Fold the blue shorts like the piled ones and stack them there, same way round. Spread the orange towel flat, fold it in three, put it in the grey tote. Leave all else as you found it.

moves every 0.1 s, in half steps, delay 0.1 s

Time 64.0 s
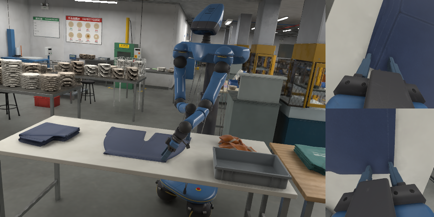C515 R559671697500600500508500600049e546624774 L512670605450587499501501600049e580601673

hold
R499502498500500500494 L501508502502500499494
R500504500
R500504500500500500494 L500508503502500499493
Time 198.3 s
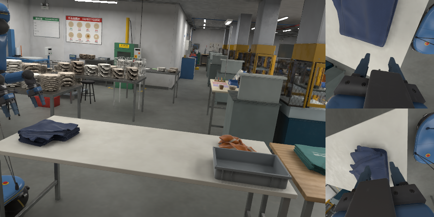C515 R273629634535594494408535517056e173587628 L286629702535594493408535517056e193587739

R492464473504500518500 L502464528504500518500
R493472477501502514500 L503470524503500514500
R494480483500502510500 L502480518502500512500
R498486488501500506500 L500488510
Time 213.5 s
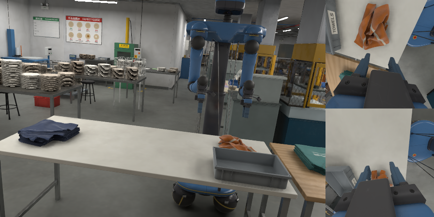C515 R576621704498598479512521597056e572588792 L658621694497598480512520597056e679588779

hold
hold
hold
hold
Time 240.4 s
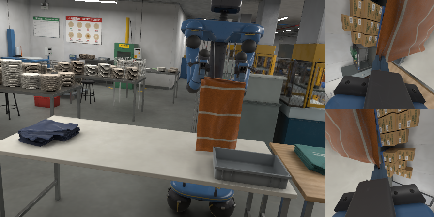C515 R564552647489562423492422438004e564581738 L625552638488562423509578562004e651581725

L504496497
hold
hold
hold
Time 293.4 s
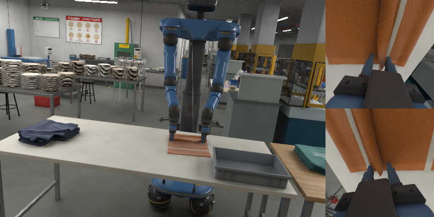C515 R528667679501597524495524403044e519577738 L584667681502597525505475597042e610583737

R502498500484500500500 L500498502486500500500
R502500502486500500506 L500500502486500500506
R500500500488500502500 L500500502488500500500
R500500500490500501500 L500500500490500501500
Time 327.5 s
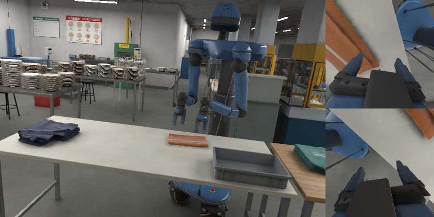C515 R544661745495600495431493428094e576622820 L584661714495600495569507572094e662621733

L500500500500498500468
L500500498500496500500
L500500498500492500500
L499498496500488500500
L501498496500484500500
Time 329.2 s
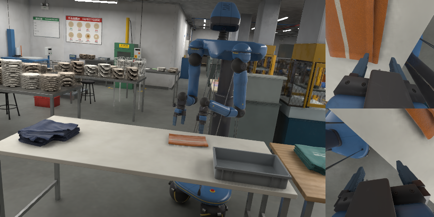C515 R544661745495600495431493428094e576622820 L584661707498600494504506600062e659621734

L498498488502464502500
L498498490500464500500
L500500490500464500500
L500500490500464500500
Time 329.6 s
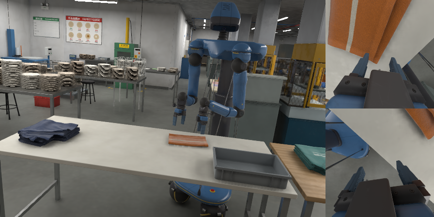C515 R544661745495600495431493428094e576622820 L583660705499600495476505597062e657622734

L500500490500464500500
L498500488502464502500
L498498488502464502500
L498498490500466500500
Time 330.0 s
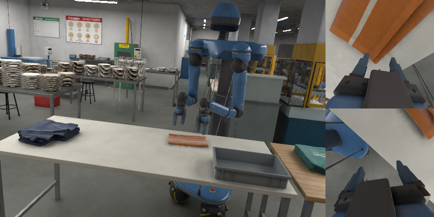C515 R544661745495600495431493428094e576622820 L583661702500600496450503586062e655622734

L498500490500466500500
L500500490500464502500
L500500490502464502500
L500500490502464500500
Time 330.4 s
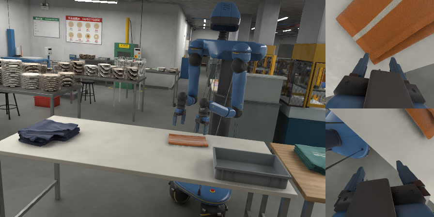C515 R543661745495600495431493428094e576622820 L583660700500600496428503570062e654622734

L498498490500464500500
L498498488500464500500
L498500488502464502500
L498500490502464502500
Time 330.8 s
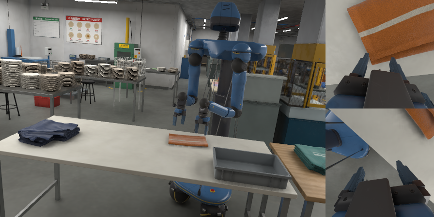C515 R544661745495600495431493428094e576622820 L583660698501600497412502547062e652622733

L500498490500464500500
L500500490500464500500
L498500490500464500500
L498500488500464502500
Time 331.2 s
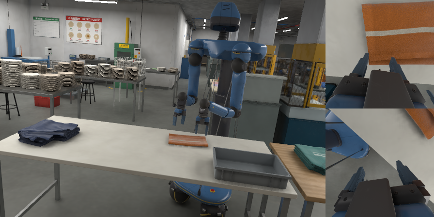C515 R544661745495600495431493428094e576622820 L583660695501600498402501520062e650622733

L498500488500464502500
L498498490502466500500
L498498490502466500500
L498500488500466502500
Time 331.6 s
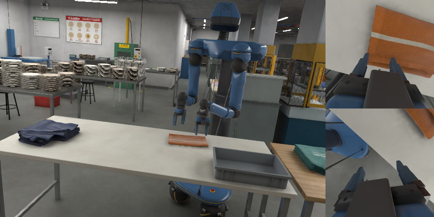C515 R544661745495600495431493428094e576622820 L582660693501600500400501493062e648623732

L498500488500470502500
L498500490500488500500
L498502490500506500500
L498504490500514500500
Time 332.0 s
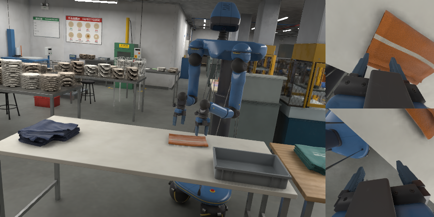C515 R544661745495600495431493428094e576622820 L582660690500600500404500474062e647623731

L498506488500514500500
L498508488500514500500
L500508488500514500500
L500510490500514500500
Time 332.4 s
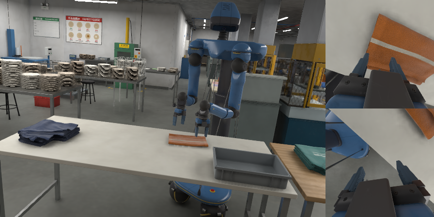C515 R544661745495600495431493428094e576622820 L581662688500600500401500484062e646623731

L498510490500514500500
L498510490500514500500
L498510490500512500500
L499508492500510500500
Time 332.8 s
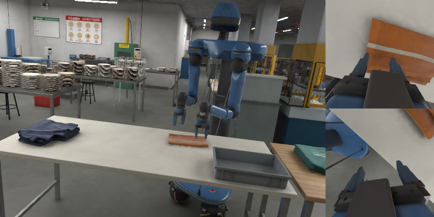C515 R544661745495600495431493428094e576622820 L581664685500600500400500495062e645623730

L499506494500508500500
L499504496498506500500
L499502496498506500500
L500502498500504500500
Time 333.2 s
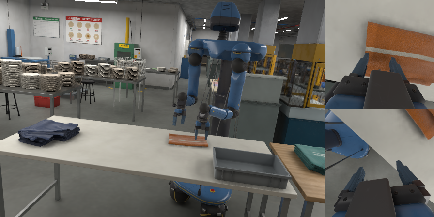C515 R544661745495600495431493428094e576622820 L581666684500600500400500501062e644623730

L500502498
L500500498
hold
hold
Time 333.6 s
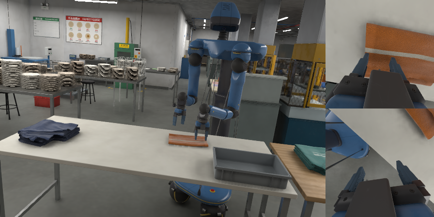C515 R544661745495600495431493428094e576622820 L581666683500600500400500503062e644623729

hold
L496502503
L493506505
L495506505
L498506502
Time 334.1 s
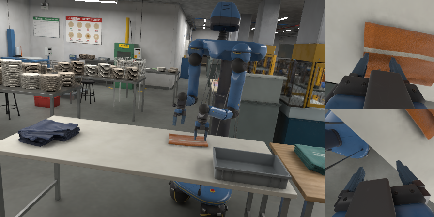C515 R544661745495600495431493428094e576622820 L580667684500600500400500503062e644623729

L500506502
L502506500
L502506500
L500506500
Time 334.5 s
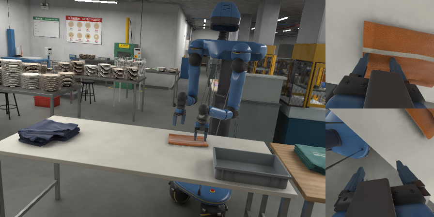C515 R544661745495600495431493428094e576622820 L580668684500600500400500503062e644623730

L500506500
L500506500500500500493
L500506500
hold
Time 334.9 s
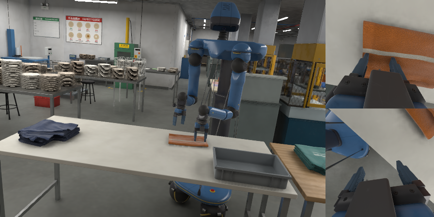C515 R544661745495600495431493428094e576622820 L580669684500600500400500503062e644623730

L500504500500500500504
hold
L500506500
L500506500500500500494
hold
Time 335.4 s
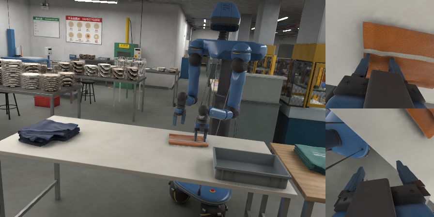C515 R544661745495600495431493428094e576622820 L580670684500600500400500503056e644623730

hold
L500506500
hold
hold
L502506500500500500494
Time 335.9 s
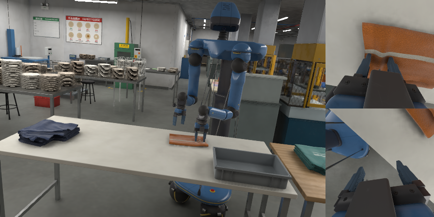C515 R544661745495600495431493428094e576622820 L580670684500600500400500503050e644623730

hold
L500506502502500500493
hold
L502508500500500500494
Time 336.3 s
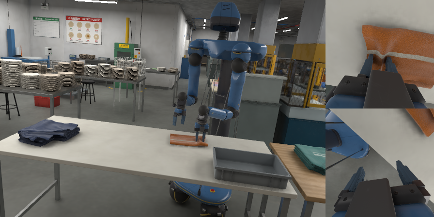C515 R544661745495600495431493428094e576622820 L580670684500600500400500503038e644623730

hold
L502506500500500498493
hold
L500506500502500500492
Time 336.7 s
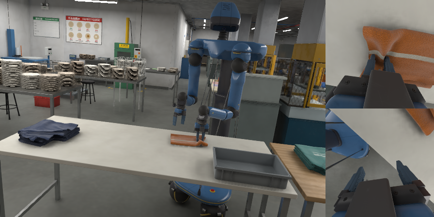C515 R544661745495600495431493428094e576622820 L580670684500600500400500503027e644623730

hold
L502508500500500500490
L502506500500500500490
L502506502500500498491
